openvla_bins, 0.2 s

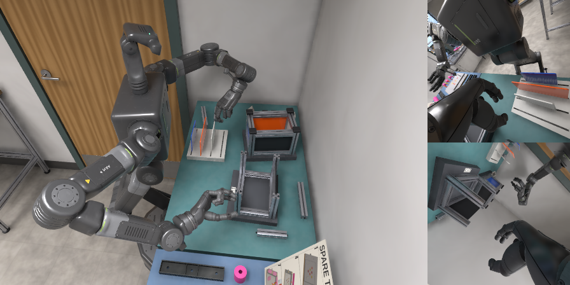R 61 202 892, 100 -3 -1, -2 -69 72, 43, tips 15 17 124, 24 75 125, 6 76 125, -10 40 66, -22 39 59. L 50 -118 1288, 2 72 69, 77 -45 46, 32, tips 15 -23 124, 23 -70 125, 7 -71 125, -10 -40 66, -21 -40 60. Base. Camera 1904, -3 -71 -70

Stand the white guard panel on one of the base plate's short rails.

128 128 128 128 128 128 115 128 128 128 128 128 128 128 128 128 128 128 128 128 128 128 114 128 140 129 161 163 86 128 128 128 128 128 128 128 128 128 128 128 128 128 128 128 128 128 128
